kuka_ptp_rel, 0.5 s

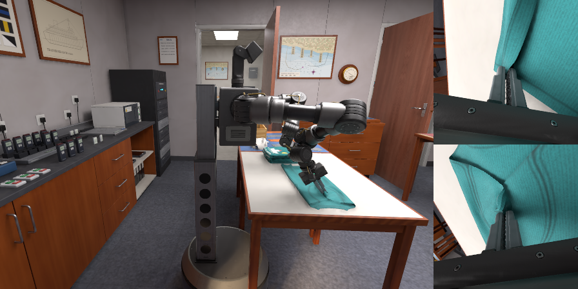R joints 92 25 -132 137 -74 -59 -63, 441 -249 30, 56 -2 -83, -83 3 -56, 3. L joints 93 0 -132 119 -74 -55 124, 504 104 26, 68 -3 -74, -74 3 -68, 4. Torso joints 695. Base. Camera -44 -1188 509, -1 96 -27, 100 1 0

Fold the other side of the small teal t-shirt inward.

R: PTP_REL {A1 0.89, A2 -3.25, A3 -3.01, A4 1.40, A5 -1.29, A6 -0.86, A7 6.03}
R: GRIP(5.2)
L: PTP_REL {A1 0.33, A2 -2.63, A3 -2.30, A4 1.95, A5 -2.67, A6 -1.07, A7 7.13}
L: GRIP(6.1)
SET_torso({t1 0.8})
